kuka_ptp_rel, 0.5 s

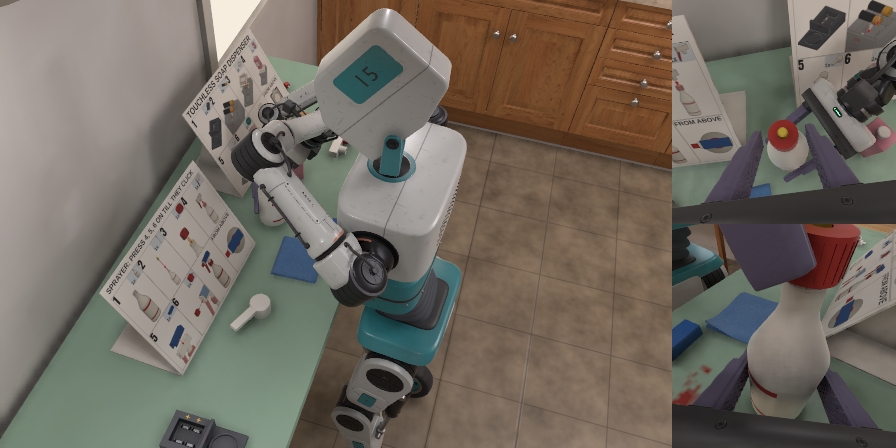R joints 82 47 -108 85 -33 64 -102, 409 -103 55, -34 75 -57, 91 41 0, 74. L joints 124 -14 -104 99 -94 78 116, 410 -120 201, 59 2 -81, 4 -100 0, 56. Torso joints 401. Base. Camera -166 994 1457, 22 -61 -76, -93 -37 3

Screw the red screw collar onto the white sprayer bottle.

R: GRIP(63.6)
L: PTP_REL {A1 -4.17, A2 0.11, A3 2.17, A4 -11.17, A5 10.19, A6 4.07, A7 7.51}
